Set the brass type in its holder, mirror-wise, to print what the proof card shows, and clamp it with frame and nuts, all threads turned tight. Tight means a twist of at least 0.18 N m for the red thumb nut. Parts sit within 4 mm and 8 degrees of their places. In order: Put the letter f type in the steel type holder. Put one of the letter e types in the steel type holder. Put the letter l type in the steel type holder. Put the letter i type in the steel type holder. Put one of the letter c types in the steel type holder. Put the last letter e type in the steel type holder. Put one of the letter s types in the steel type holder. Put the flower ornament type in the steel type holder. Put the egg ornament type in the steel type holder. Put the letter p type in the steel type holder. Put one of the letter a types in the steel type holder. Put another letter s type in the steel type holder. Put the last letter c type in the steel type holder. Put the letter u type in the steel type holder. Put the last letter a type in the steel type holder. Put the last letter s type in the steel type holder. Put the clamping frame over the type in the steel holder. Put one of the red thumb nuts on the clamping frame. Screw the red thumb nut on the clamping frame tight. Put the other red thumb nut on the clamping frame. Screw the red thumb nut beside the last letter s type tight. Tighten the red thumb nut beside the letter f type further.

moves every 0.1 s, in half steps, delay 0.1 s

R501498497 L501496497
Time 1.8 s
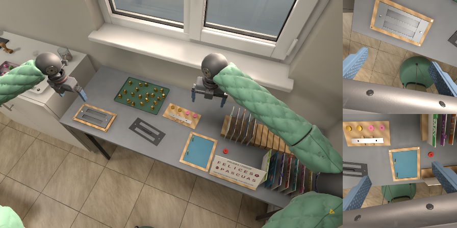C559 R530684379500600500597500474110e608648281 L375694398500600500597500474110e275657323

R501496497 L501494497
R501490497e495498509 L501490497e507494510
R503484496e495490509 L503484496e507486510
R503476496e495484509 L503476496e510478511
R503472496e494480510 L501470497e510474511
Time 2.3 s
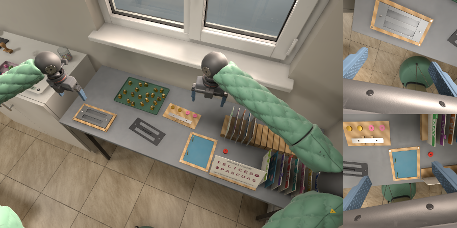C559 R530682379500600500597500474110e608646281 L375692398500600500597500474110e275655323

R501464497e494474512 L501464497e510468511
R501460497e494468512 L501458497e508462512
R501454497e494462512 L501452497e508456512
R501448497e494458510 L501446497e510452511
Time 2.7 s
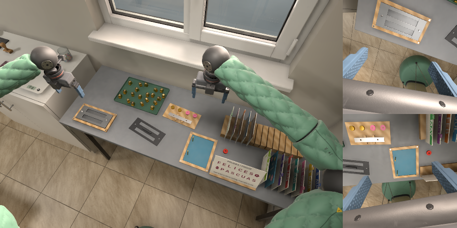C559 R530675379500600500597500474110e608640281 L375685398500600500597500474110e275649323

R501446497e492460511 L503446496e510456511
R501454497e494464510 L503454496e510462511
R501460497e494468512 L501460497e508464512
R501458497e496464511 L501456497e508458512
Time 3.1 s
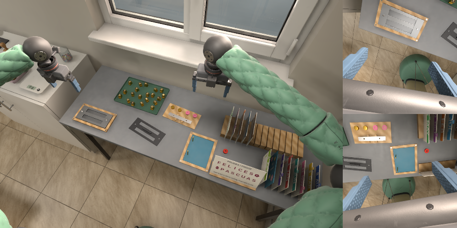C559 R530665379500600500597500474110e607630281 L375675398500600500597500474110e275639323

R503452496e494460510 L501450497e510454511
R503458496e495466509 L503456496e510460511
R503462496e494470512 L503460496e508464512
R501460497e494466512 L501458497e508460512
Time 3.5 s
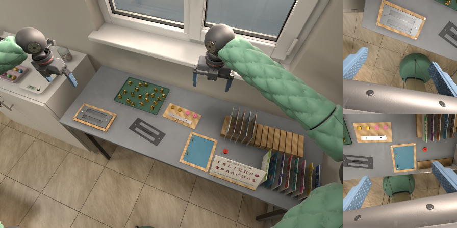C559 R530656379500600500597500474110e608621281 L375666398500600500597500474110e275630322

R501454497e494460512 L501454497e510456511
R501452497e494460512 L501452497e510454511
R501450497e494460512 L503450496e510454511
R503454496e494462512 L503454496e510456511
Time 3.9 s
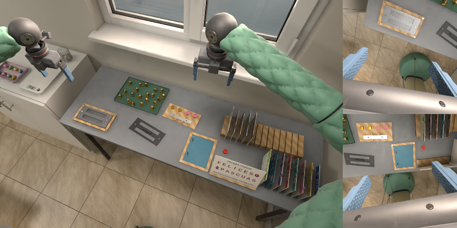C559 R530647380500600500597500474110e608612281 L375657398500600500597500474110e275621322

R503454496e494460510 L501452497e510456511
R501460497e494464512 L501458497e510460511
R501456497e493464512 L501456497e510458511
R501460497e494468512 L503458496e510460511
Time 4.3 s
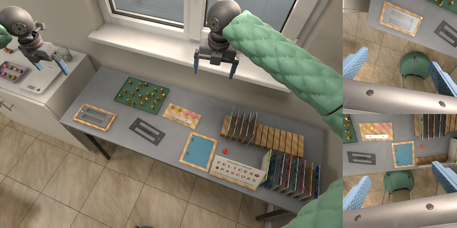C559 R530638380500600500597500474110e608603281 L375648398500600500597500474110e275612322

R502460495e494468512 L503458496e511462513
R502460495e494466512 L503458496e511460513
R501454497e493462512 L501452497e510458511
R501456497e493464512 L501456497e510460511
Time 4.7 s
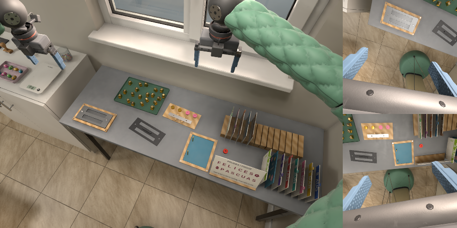C559 R530630379500600500597500474110e608595281 L375640398500600500597500474110e275604322

R501460497e493468512 L501460497e511464513
R503464496e494470512 L503462496e511464513
R503462496e494468512 L503460496e511462513
R503460496e494468512 L503460496e510462511
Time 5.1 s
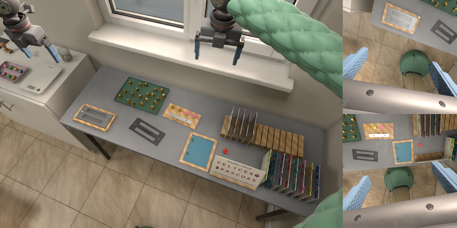C559 R530620379500600500597500474110e608584281 L375630398500600500597500474110e275593322

R501460497e493468512 L500458496e510462511
R501460497e493470512 L500458496e511464513
R501464497e493470512 L503462496e511464513
R502464495e494472512 L503464496e511466513
